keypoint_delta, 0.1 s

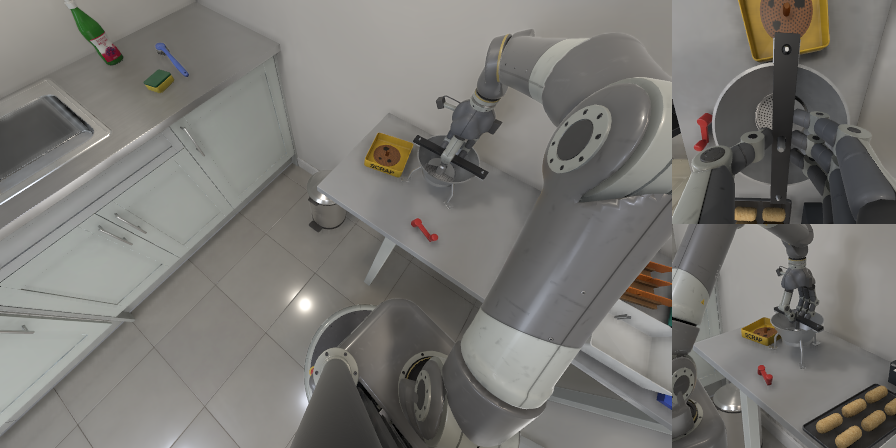R 351 579 513, 0 100 1, 61 -1 79, 19, tips 0 -25 175, 30 18 178, 0 18 177, -30 17 178. Camera 1577, 0 90 43, 100 0 0

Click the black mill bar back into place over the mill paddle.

R500518500509500509491501486t500523491i500488496m500489496r500488496
